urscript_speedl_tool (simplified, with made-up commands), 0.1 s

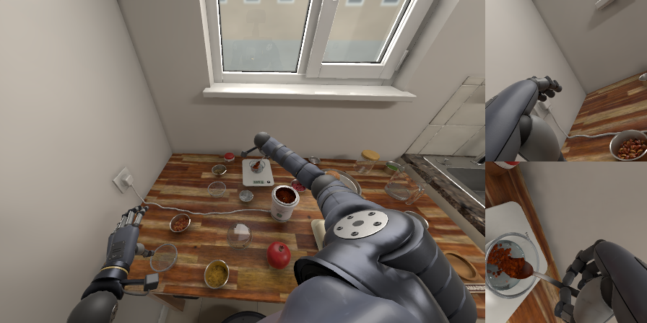R 134 565 696, 47 88 11, -27 2 96, 0, tips 18 35 107, 19 53 108, 7 45 65, -10 42 58, -22 41 53. L -303 508 247, -2 76 65, 24 64 -73, 96, tips 15 23 117, 21 -117 117, 4 -117 118, -13 -118 115, -27 -112 97. Base. Head -37 41. Camera 681, 0 66 75, 100 0 0

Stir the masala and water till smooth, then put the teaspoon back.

right: speedl(in_tool([0.005, 0.004, -0.048, 0.02, -0.65, 0.01]), a=5)
right: rq_move(255)
right: set_thumb([0.000, 0.000, 0.000])
right: set_index([0.000, 0.000, 0.000])
right: set_middle([0.000, 0.000, 0.000])
right: set_ring([0.000, 0.000, 0.000])
right: set_little([0.000, 0.000, 0.000])
left: speedl(in_tool([0.000, 0.000, 0.000, 0.00, 0.00, 0.00]), a=5)
left: rq_move(0)
left: set_thumb([0.000, 0.000, 0.000])
left: set_index([0.000, 0.000, 0.000])
left: set_middle([0.000, 0.000, 0.000])
left: set_ring([0.000, 0.000, 0.000])
left: set_little([0.000, 0.000, 0.000])
set_base([0.000, 0.000, 0.00])
set_head([0.00, 0.00])
